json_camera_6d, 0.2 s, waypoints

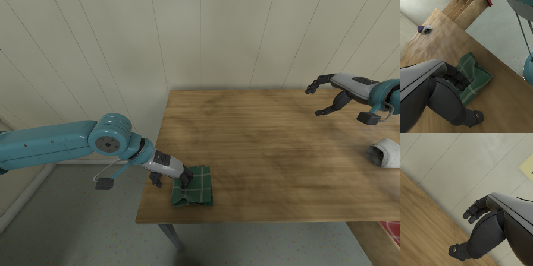R 359 -99 445, -8 26 96, -15 -96 25, 59, tips 15 10 124, 21 84 125, 4 84 125. L -84 152 426, -5 71 71, -100 -2 -5, 56, tips 15 -11 124, 21 -82 125, 4 -82 125. Base. Head 0 45. Camera 1227, 0 -71 -71
{"right": {"position": [0.359, -0.099, 0.445], "rotation": [-0.985, 0.123, -0.120, -0.150, -0.957, 0.249], "gripper": 0.059, "thumb": [0.015, 0.010, 0.124], "index": [0.021, 0.084, 0.125], "middle": [0.004, 0.084, 0.125]}, "left": {"position": [-0.084, 0.152, 0.426], "rotation": [0.024, 0.707, -0.706, -0.998, -0.019, -0.053], "gripper": 0.056, "thumb": [0.015, -0.011, 0.124], "index": [0.021, -0.082, 0.125], "middle": [0.004, -0.082, 0.125]}, "base": [0.000, 0.000, 0.000], "head": [-0.002, 0.784]}

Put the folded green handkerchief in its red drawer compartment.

{"right": {"position": [0.358, -0.099, 0.446], "rotation": [-0.985, 0.123, -0.119, -0.150, -0.957, 0.250], "gripper": 0.060, "thumb": [0.015, 0.009, 0.124], "index": [0.021, 0.085, 0.125], "middle": [0.004, 0.085, 0.125]}, "left": {"position": [-0.113, 0.154, 0.425], "rotation": [0.007, 0.701, -0.713, -0.997, -0.054, -0.063], "gripper": 0.056, "thumb": [0.015, -0.011, 0.124], "index": [0.021, -0.081, 0.125], "middle": [0.004, -0.082, 0.125]}, "base": [0.000, 0.000, 0.000], "head": [-0.002, 0.784]}
